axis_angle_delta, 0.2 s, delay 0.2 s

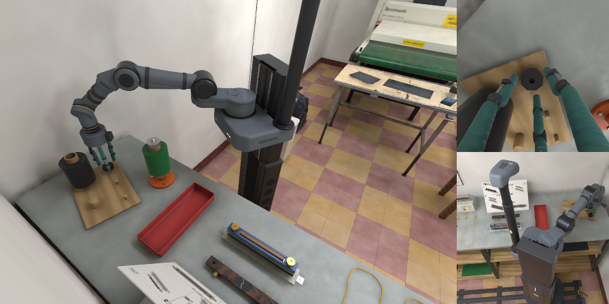R 669 -175 53, 0 0 -100, -81 -59 0, 62. Base. Camera 496 793 847, -33 -68 -66, -91 42 3

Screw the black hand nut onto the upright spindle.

position: 0.0 0.0 -2.1; rotation: -0.24 -0.95 0.18 0.3
base: 0.0 0.0 0.0
